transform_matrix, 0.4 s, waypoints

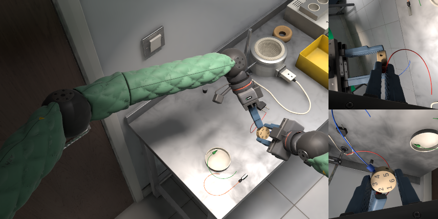R 708 -399 183, 55 45 -70, -82 45 -36, 39. L 733 -378 205, -55 -45 -70, 76 8 -65, 7. Camera 158 -187 1190, 52 9 -85, 8 -100 -6
right matrix: -0.153 -0.819 0.553 0.708 -0.772 0.449 0.451 -0.399 -0.617 -0.358 -0.701 0.183; gripper: 0.039
left matrix: -0.352 0.755 -0.553 0.733 0.888 0.082 -0.453 -0.378 -0.297 -0.650 -0.699 0.205; gripper: 0.007

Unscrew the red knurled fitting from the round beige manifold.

right matrix: -0.156 -0.818 0.554 0.708 -0.771 0.452 0.449 -0.399 -0.618 -0.357 -0.701 0.183; gripper: 0.029
left matrix: -0.527 0.645 -0.553 0.734 0.841 0.301 -0.450 -0.377 -0.124 -0.702 -0.701 0.205; gripper: 0.022
